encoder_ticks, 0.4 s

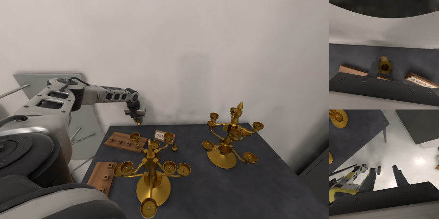R joints 146 77 -116 126 111 -97 28, 334 -298 368, 18 7 -98, 34 -94 0, 47. L joints 80 72 -107 63 92 -52 28, 461 597 75, 22 15 -97, 56 -83 0, 26. Torso joints 465. Base. Head 42 33. Camera 107 60 558, 62 56 -54, 67 -74 0
3713,2929,723,3476,3311,950,2367,47,2962,2862,829,2762,3095,1461,2364,26,465,0,0,2048,2526,2422

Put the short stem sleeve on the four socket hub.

3713,2929,723,3476,3311,949,2367,47,3037,3015,876,3043,3043,1374,2174,0,465,0,0,2048,2525,2422
